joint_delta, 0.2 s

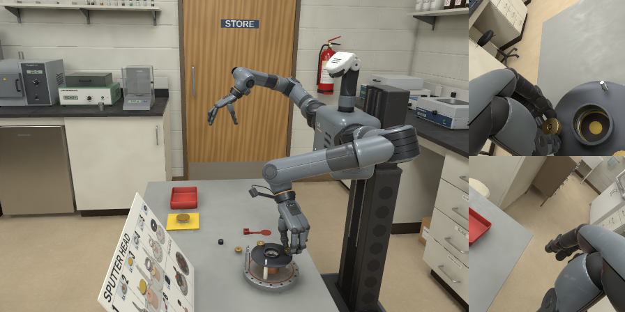R joints 72 101 -50 111 -88 71 -147, 520 -273 290, 1 -1 -100, 100 0 1, 96, tips 17 -13 122, 29 106 123, 6 107 125, -18 107 121. L joints 70 109 -83 115 -105 97 -43, 376 467 88, 2 -1 -100, 40 -91 2, 15, tips 15 -29 123, 25 -63 125, 6 -59 124, -13 -40 63. Torso joints 557. Base. Camera 637 1342 681, -10 -94 -33, -99 10 2

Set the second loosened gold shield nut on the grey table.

R501498500499499502500500 L485434506380616577687486t503488497i499508498m500505498r500500498 B500500500
